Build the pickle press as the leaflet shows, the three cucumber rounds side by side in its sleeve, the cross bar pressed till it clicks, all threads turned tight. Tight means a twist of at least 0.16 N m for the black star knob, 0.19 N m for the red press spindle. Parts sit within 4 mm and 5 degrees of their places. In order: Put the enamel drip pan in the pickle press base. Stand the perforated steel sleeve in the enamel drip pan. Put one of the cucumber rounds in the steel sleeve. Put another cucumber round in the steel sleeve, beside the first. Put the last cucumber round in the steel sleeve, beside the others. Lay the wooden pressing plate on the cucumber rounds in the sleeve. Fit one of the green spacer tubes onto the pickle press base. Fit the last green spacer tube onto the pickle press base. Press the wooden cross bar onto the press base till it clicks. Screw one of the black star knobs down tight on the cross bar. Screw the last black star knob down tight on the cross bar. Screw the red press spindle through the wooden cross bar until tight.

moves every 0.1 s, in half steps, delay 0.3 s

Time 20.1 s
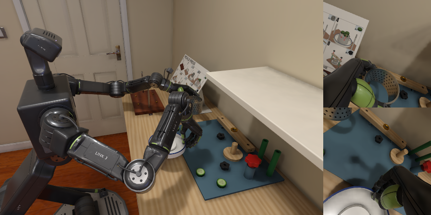C530 R525636414472596494593529522000t515541623i520553625m502551624r488546621l473550609e483616350 L539616477559558443431500428086t515503624i521403625m504402625r488406621l472407608e430620518

L462492592500496500500e455498551
Rr500499500 L461494595500494500500
L463492594
L462496590500496500500
Rr500501500 L467496579500496500500
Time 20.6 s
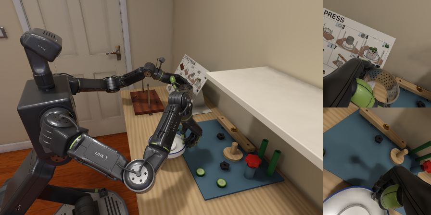C530 R525636414472596494593529522000t515541623i520553625m502551624r488545620l473550609e483616350 L530611502561558445433500425086t515503624i521403625m504402625r488406621l472407608e419619533

L475494559
L484492536500498500500
Rt504540474r501497499 L492496513
hold
hold
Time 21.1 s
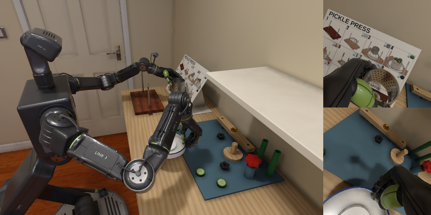C530 R525636414472596494593529522000t515541623i520553625m502551624r487547621l473550609e483616350 L521610525563557448436500423086t515503624i521403625m504402625r488406621l472407608e408620543

Rr500499500 L497496500
B501504503
Rr500501500 B504514510
L496498505 B508527519
L495500513499500498500 B512540528
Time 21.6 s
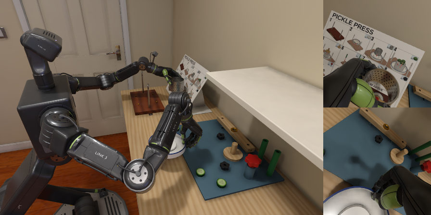C530 R525636414472596494593529522000t515541623i520553625m502551624r488546621l473550609e483616351 L521610526563558448437500423086t515503624i521403625m504402625r488406621l472407608e407619544

Rr501497498 B515550535
B516555539
B515556539
Rt503540474r500499500 B514551536
B511541529
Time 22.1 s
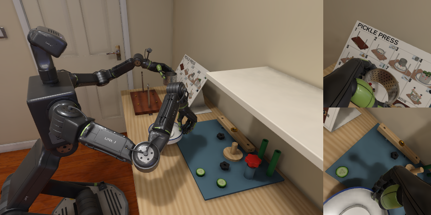C530 R523636443472596491591529530000t514541623i520553625m502551624r488547621l473550609e486616377 L509610555567557454443500418086t515503624i521403625m504402625r488406621l472407608e394620562

L500494490 B508529521
B504516512
hold
hold
hold
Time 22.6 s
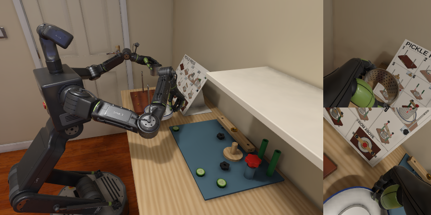C530 R513636487474596487587529541000t514541623i520553625m502551624r488546621l473550609e486616415 L486610596573557462454500411086t515503624i521403625m504402625r488406621l472407608e372620589

Lt500477501i499514502m501507501
hold
hold
hold
hold
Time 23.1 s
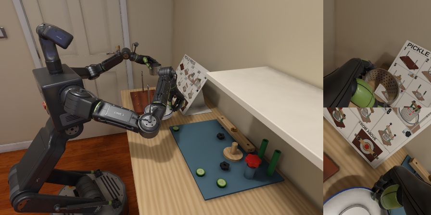C530 R514636487474596488586529541000t514541623i520553625m502551624r488547621l473550609e486616417 L486610596573557463454500411086t515503624i521403625m504402625r488406621l472407608e371620590

hold
hold
R496476508e507480510
R491450516500502500500e511462516
R487426524500506500500e516440526
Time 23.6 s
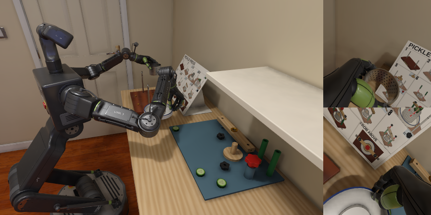C530 R513636488474596488586529541000t514541623i520553625m502551624r488547621l473550609e486616417 L486610597573557463454500411086t515503624i521403625m504403626r488406621l472407608e371620590

R485412530501506502500e516424533
R484402536501506502500e512414535
R482402537500506500500e506410537 Le502500499
R479406544500508500500e499408540
R477414555503510500500e493412549
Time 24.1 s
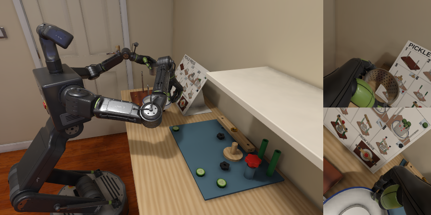C530 R512622493474596489588529539000t514541623i520553625m502551624r488547621l473550609e489604421 L486610597573557463454500411086t515503624i521403625m504403626r488406621l472407608e371620590

R472432568503514500500e487420558
R467450582502516499500e480422565
R462470590502516499500e475432573
R462486592502518499500t504540475i499472484e474458582
R462498592502518499500e474480589
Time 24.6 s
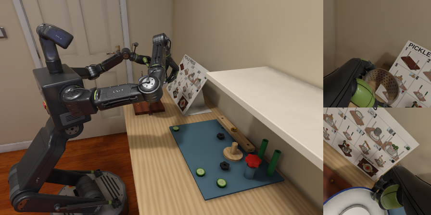C530 R506600507473596493591528531000t514541623i520553625m502551624r488547621l473550609e488579434 L486610597573557463454500411086t515503624i521403625m504403626r488406621l472407608e371620590

R464510591502518499500e472494590
R467532582503516500500e477508579
R471556567503514500500
R481576543503510500500
R490590521
